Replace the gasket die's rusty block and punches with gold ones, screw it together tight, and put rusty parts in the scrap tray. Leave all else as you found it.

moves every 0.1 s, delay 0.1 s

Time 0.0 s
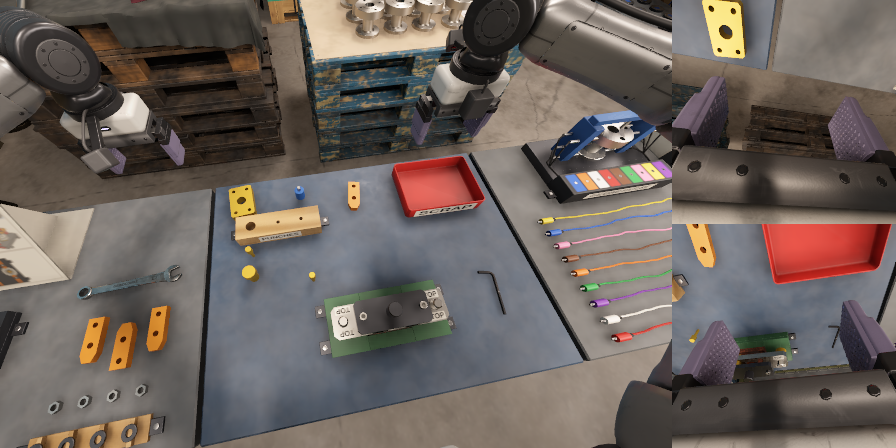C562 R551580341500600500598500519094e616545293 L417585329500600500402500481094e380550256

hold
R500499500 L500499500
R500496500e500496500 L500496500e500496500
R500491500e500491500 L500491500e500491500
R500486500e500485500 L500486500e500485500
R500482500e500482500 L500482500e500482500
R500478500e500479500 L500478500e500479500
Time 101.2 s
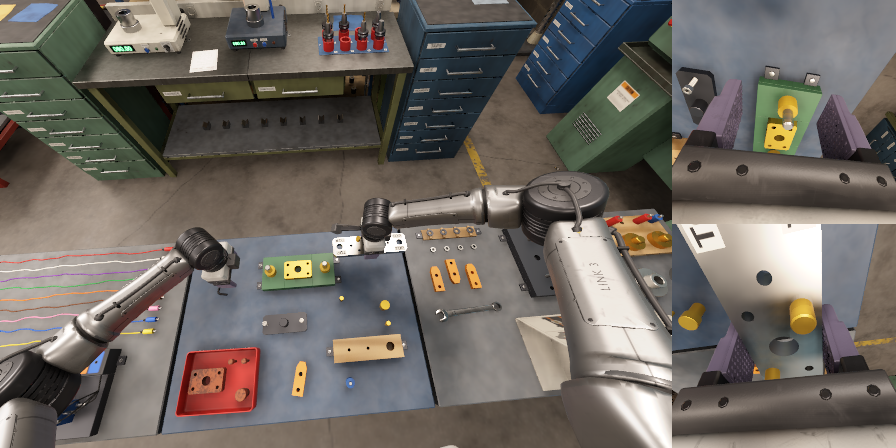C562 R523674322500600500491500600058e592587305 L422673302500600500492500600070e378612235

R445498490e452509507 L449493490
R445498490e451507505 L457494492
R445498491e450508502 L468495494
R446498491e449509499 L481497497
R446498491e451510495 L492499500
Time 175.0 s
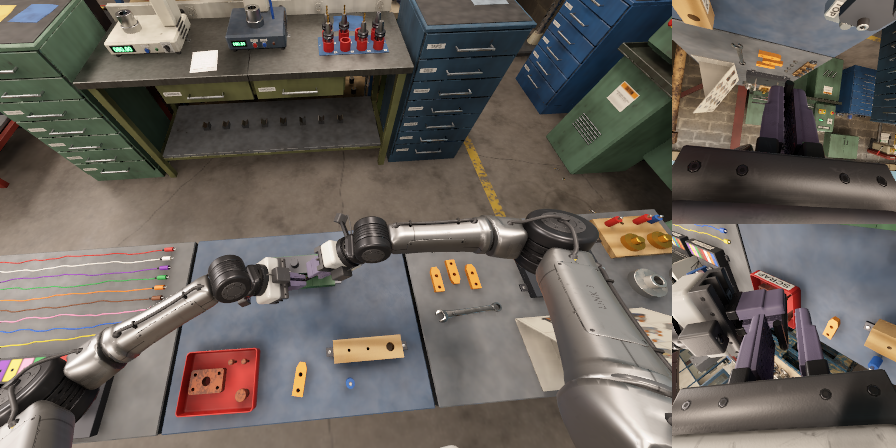C562 R487647295431571486570570514023e600603296 L479655291569571513481500598006e383620234

R494506499
Re498500501
hold
hold
R500500500500500500477
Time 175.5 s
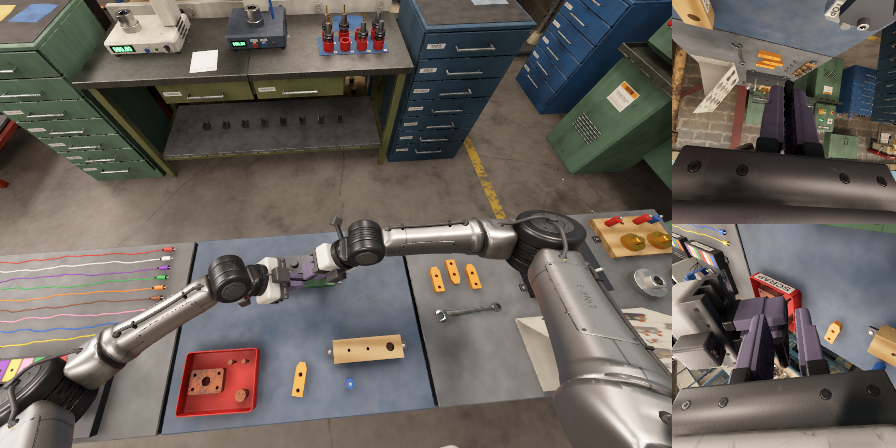C562 R484649295431571486570570514023e597605297 L479655291569571513481500598006e383620234

hold
hold
hold
hold
hold
hold
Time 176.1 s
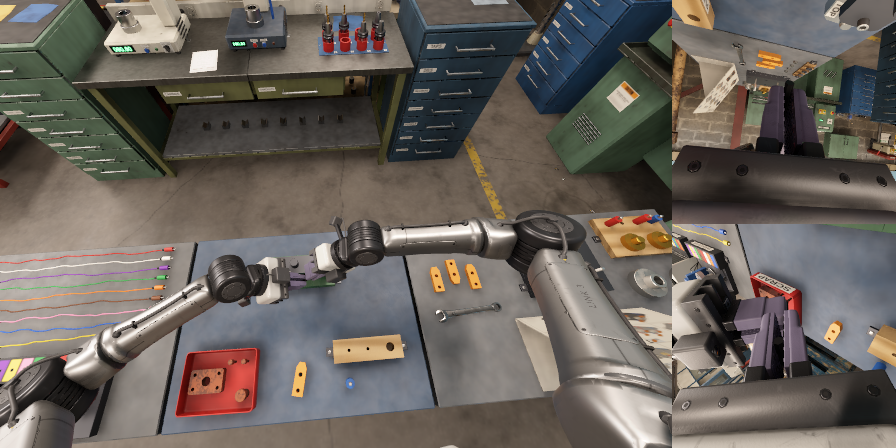C562 R484648295431571486570570514006e597605297 L479655291569571513481500598006e383620234

hold
hold
hold
L500500500500500500516
hold
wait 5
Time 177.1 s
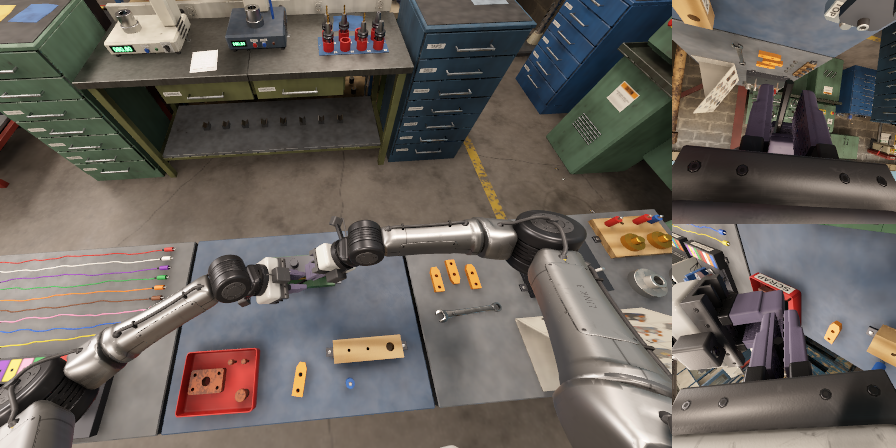C562 R485649295431571486570570514006e597605297 L479655291569571513481500598022e383620234

hold
L497496499
L491490498
L482485497
L474483495
R498500501504496500500 L465487493
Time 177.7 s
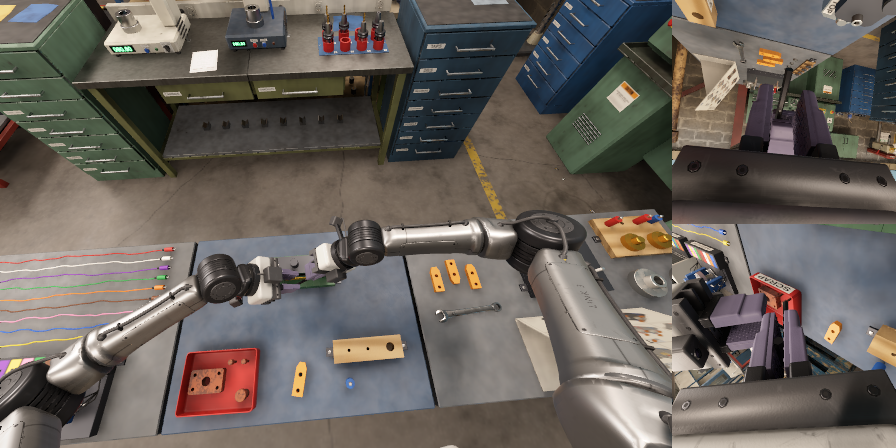C562 R484649295431571486570570514006e597605297 L474651290569571513481500598022e380617232

R494501502511488498500 L457493491
R489502504519478496500 L451498491
R485502506525470495500e472482517 L449500491
R485503508528465495500e468477518 L449500490
R484503508527463495500 L450500490
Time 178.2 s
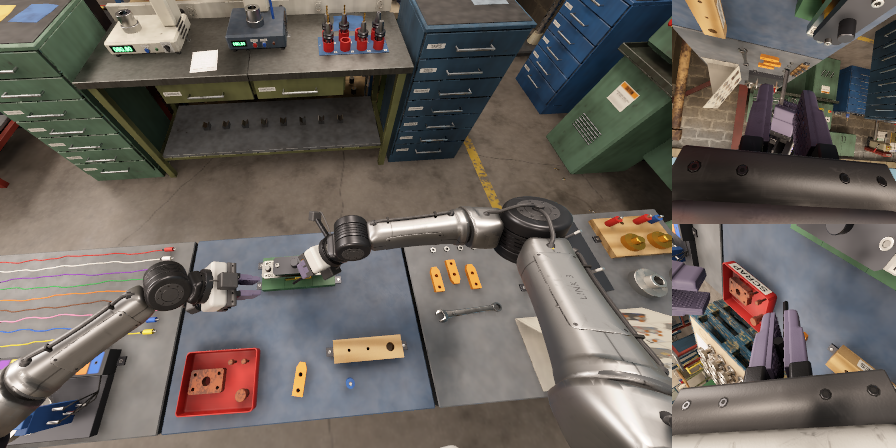C562 R480650297440579486561556556006e590600301 L450648285569571513481500598022e368606218

R484503508526462494500 L452500491
R484503507524461494500 L455501491
R484502507522460494500 L462500493
R485502507521458494500 L472501495
R485502508519457494500e463481506 L484500497
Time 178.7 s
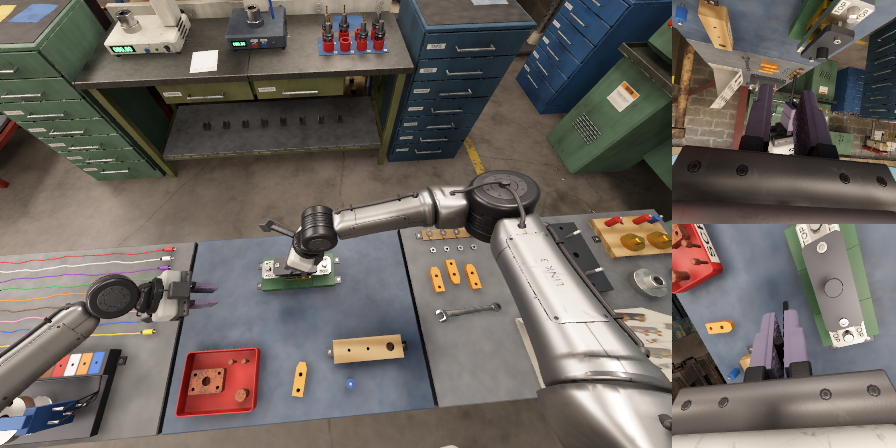C562 R471651301458590487506517598006e572590308 L428648281569571514481500598022e361596204

R485503508517457494500
R484502508515456494500 L499500500
R484502507513455493500 L500500500
R484502507511455493500
R484502507510455494500
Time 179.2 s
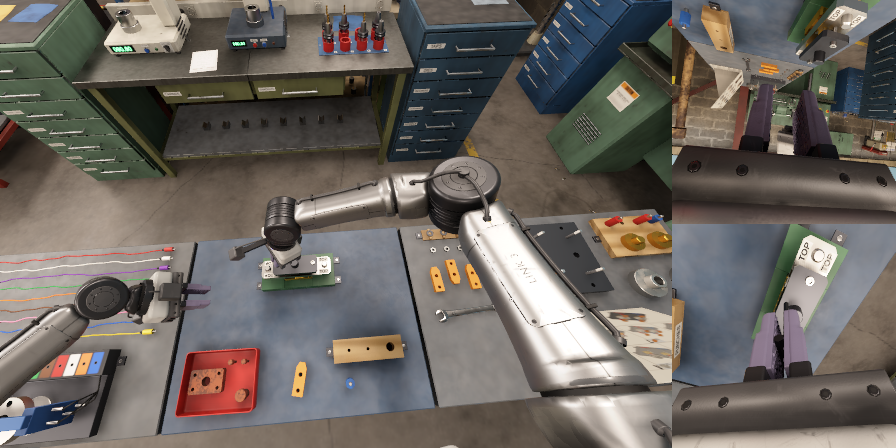C562 R463652305480597488434495575006e553583309 L425648280569571513481500598022e360594202

R485505507507455494500e464498492
R485511507505455494500e462500490
R488516506503463495500
R493521503502477497500
R498520502501490499500
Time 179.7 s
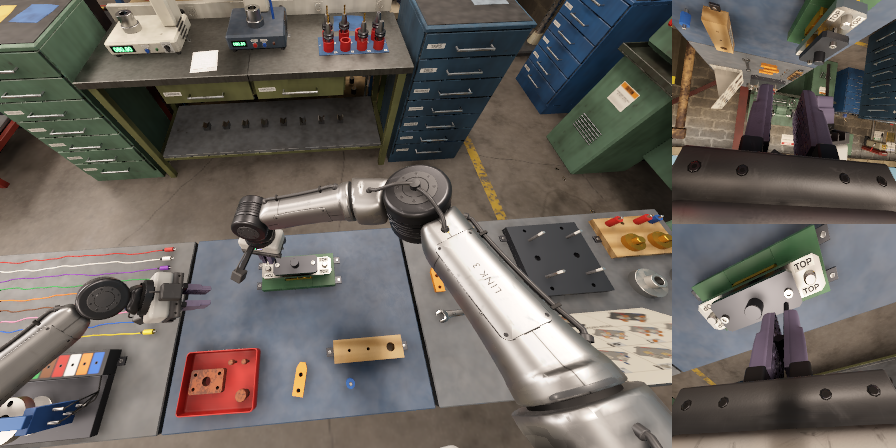C562 R456658308498599489401500511006e534584305 L425648280569571513481500598022e360594202

R499516501
R500509501
R500503500
hold
hold
R500502498
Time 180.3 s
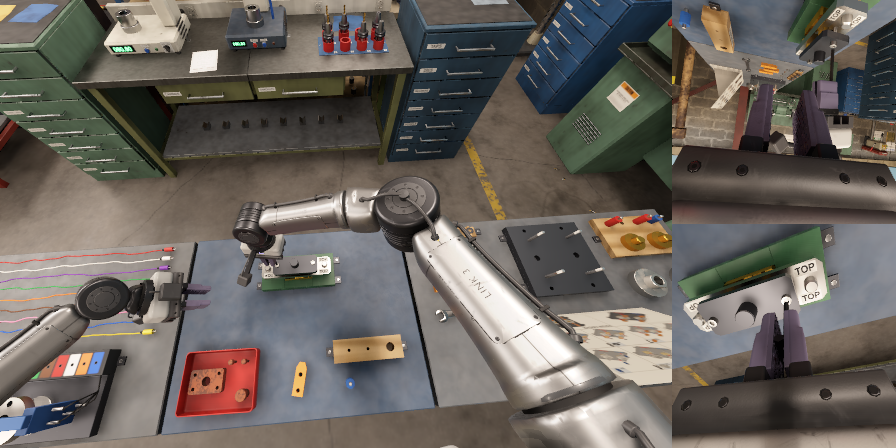C562 R456663309499599489400500506006e532588303 L425648280569571513481500598022e360594202

R500504496
R500505496
R499504498
R499504500
R499504500
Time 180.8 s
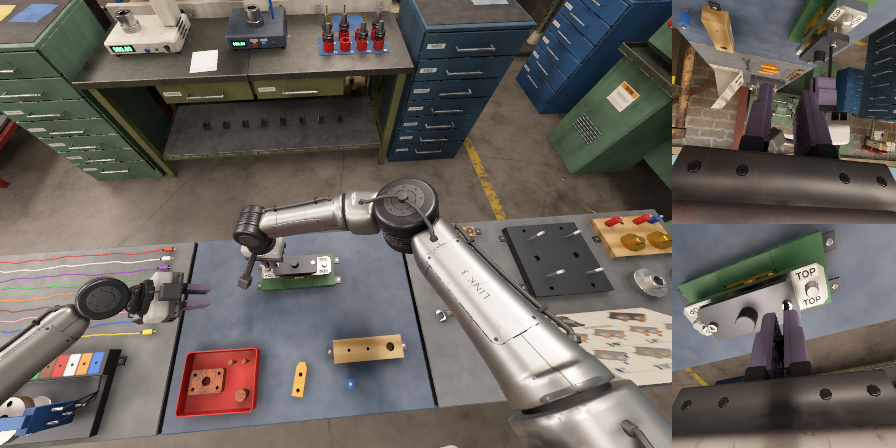C562 R456665308499599489400500506006e531589302 L425648280569571513481500598022e360594202

R499505501
hold
R501505501
R503505501
R503506502501500500500
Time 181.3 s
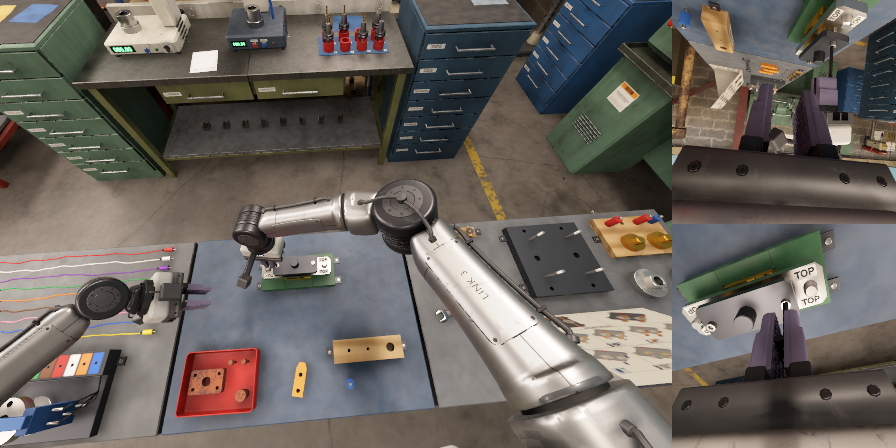C562 R455665308499599489400500506006e531589302 L425648280569571513481500598022e360594202

R501506501503500499500
R501506499505500499500
R501506497506500499500
R501506496506500500500
R501506496505500500500
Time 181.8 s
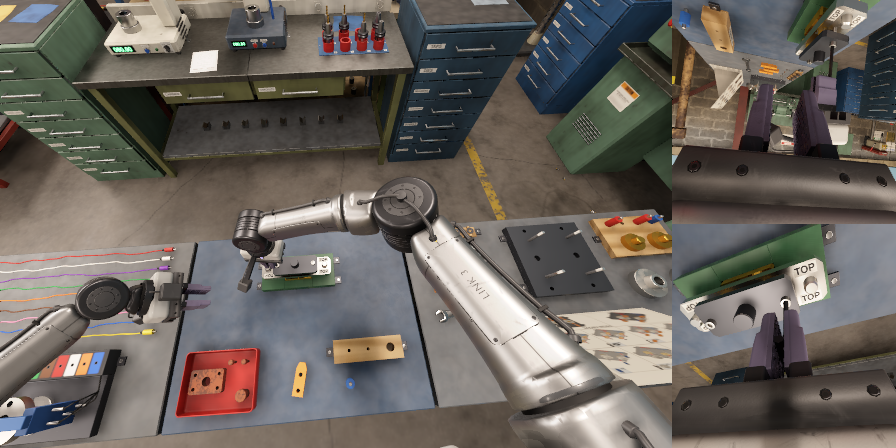C562 R455665308500600496400500506006e531588302 L425648280569571513481500598022e360594202

R501506497503500500500
hold
hold
R500504499500506500500
R499504500500513500500e497500499
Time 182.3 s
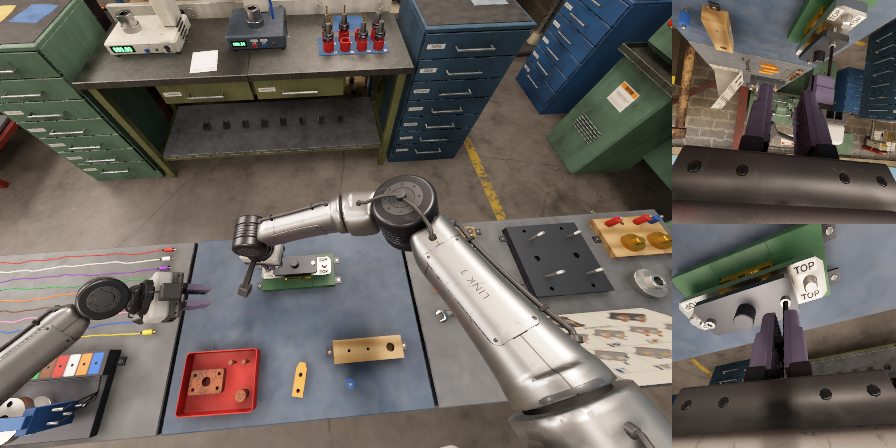C562 R455665307500600500400500506006e531587302 L425648280569571513481500598022e360594202

R498503500499516500500
R499503500499516500500
R499503500500516500500
R499503500500516500500
R498503501500517500500
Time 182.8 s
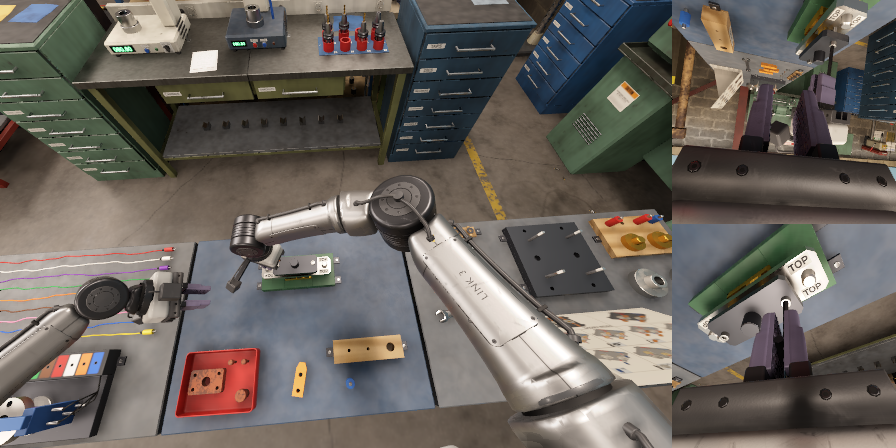C562 R454665307500600500406500533006e530587302 L425648280569571513481500598022e360594202

R498503501499517500500
R499503501500516500500
R499503501500515500500
R499503501500510500500
hold
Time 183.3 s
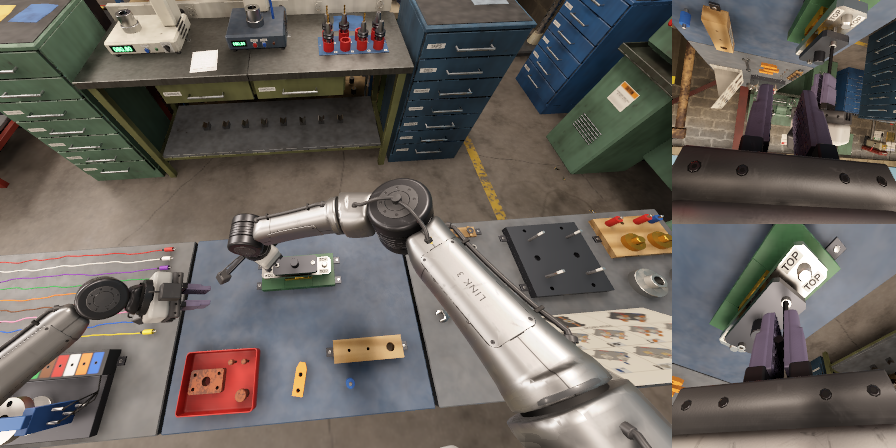C562 R453665308501600500418501558006e529588301 L425648280569571513481500598022e360594202

hold
R500503501500507501500e499499500
R499503502500513501500
R499503502500516500500
R499503502501516500500
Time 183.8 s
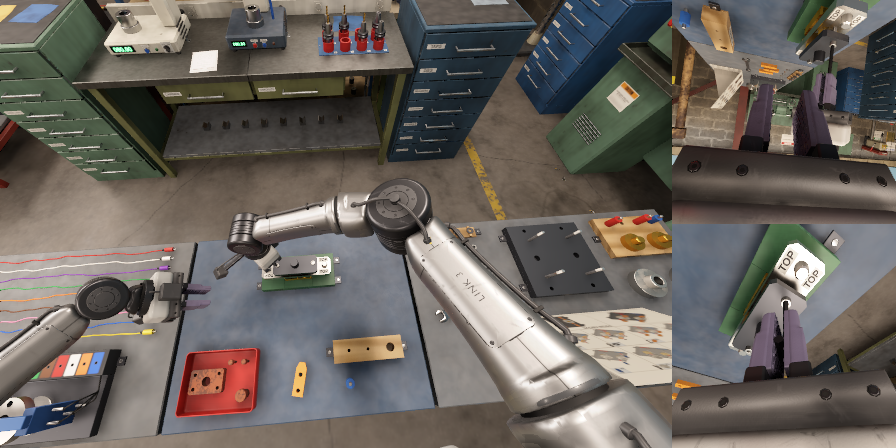C562 R453665308500600499427501568006e528588301 L425648280569571513481500598022e360594202

R499503502501516500500
R500503502500516500500
R500503502500516500500
R500503503500516500500
R500503503500517500500
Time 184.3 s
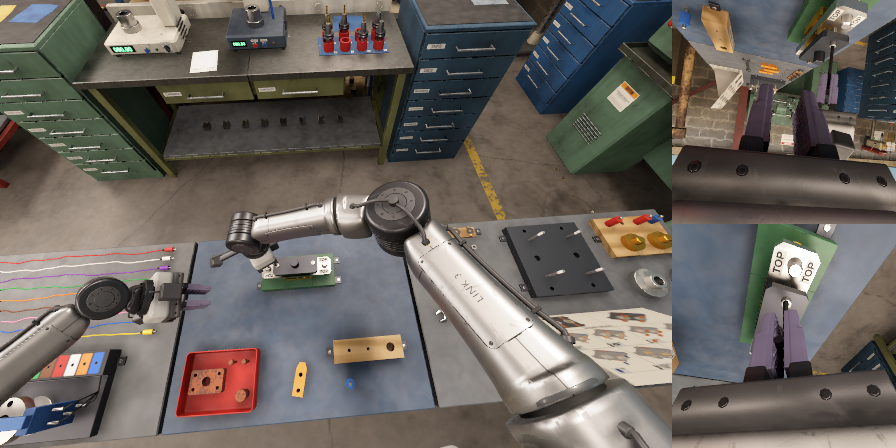C562 R452665309500600500449500586006e528589301 L425648280569571513481500598022e360594202

R500503503501516500500
R501503502501510500500e499499500
hold
hold
hold
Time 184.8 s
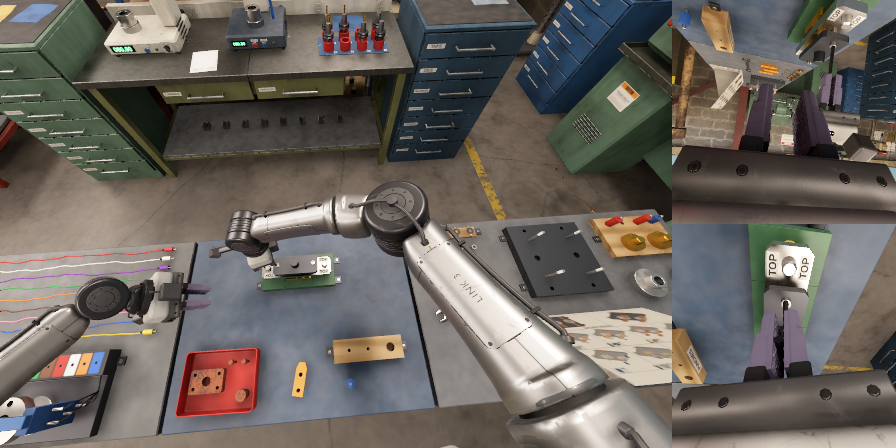C562 R452665309500600500464500593006e527589301 L425648280569571513481500598022e360594202

R501503502500507500500
R501503502500513500500
R501503503500516500500
R501503503501516500500
R501503503501516500500
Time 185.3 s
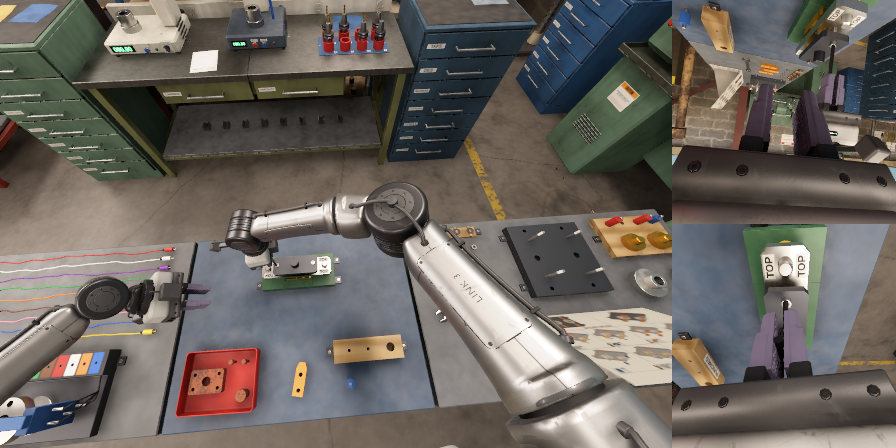C562 R452665310500600499481501598006e527589300 L425648280569571513481500598022e360594202

R502503503501516500500
R502503503500517500500
R502503504500517500500e499500500
R502503503500516500500
R502503503501515499500
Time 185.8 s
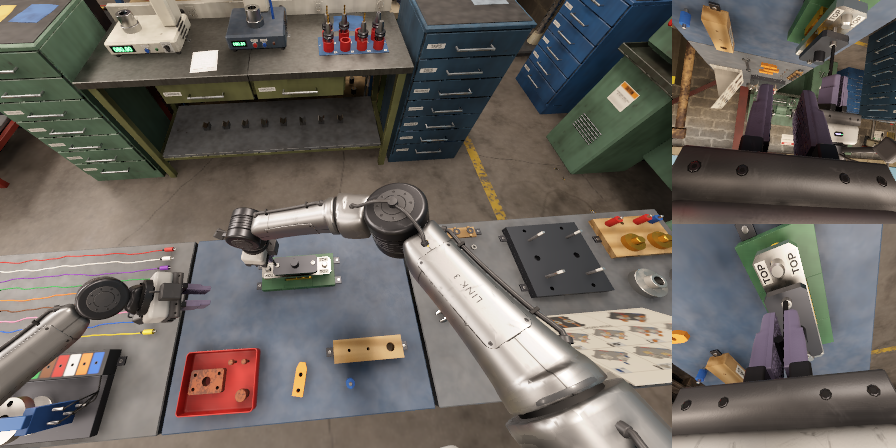C562 R452665311500600500510500600006e527590300 L425648280569571513481500598022e360594202

R502503502501510499500
hold
R502503501500501500500
hold
hold
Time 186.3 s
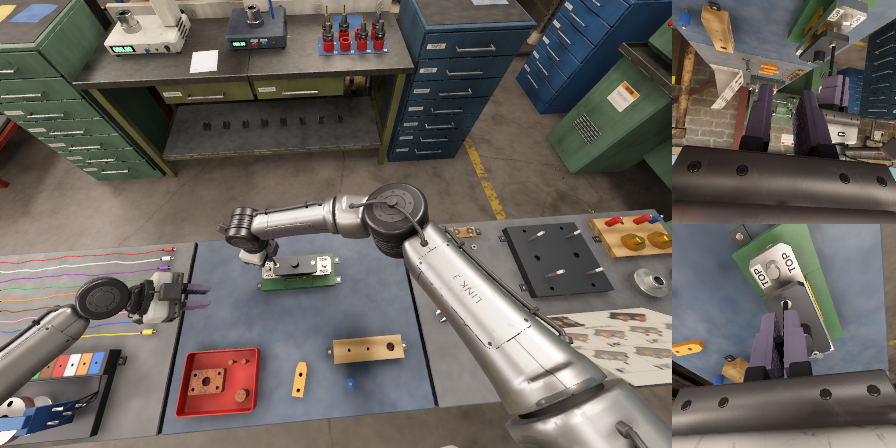C562 R452665312500600500521500598006e527590300 L425648280569571513481500598022e360594202

R502500500
R502496500500499500500
R502494500500492500500
R501494500499484500500
R501497498498471500500
R502499497497460501500e502498501
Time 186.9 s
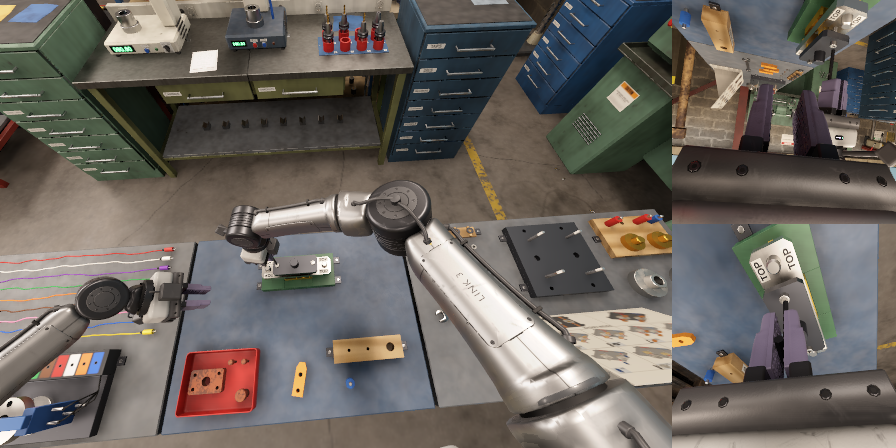C562 R452664312500600500510500600006e528589301 L425648280569571513481500598022e360594202

R503500496497455502500
R503500497498454502500
R503500496498454502500e503499502
R503500496497454503500e503498502 Le499497501
R503499497497454503500
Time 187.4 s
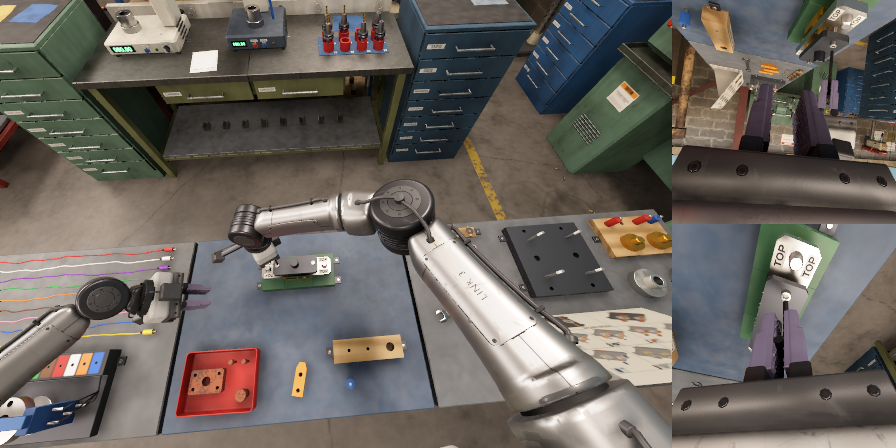C562 R454663310500600495437504578006e530589302 L425648280569571513481500598022e360594202

R504500497498455503500
R503500497498458504500
R502500497498464504500
R501499498499478502500
hold
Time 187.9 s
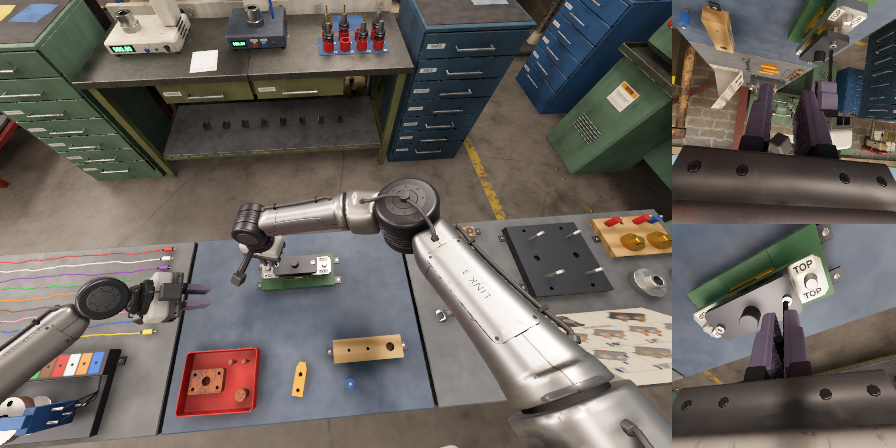C562 R455663308499599490401501513006e532590302 L425648280569571513481500598022e360593203

R500500500500499500500
hold
hold
R500502501
R501505502
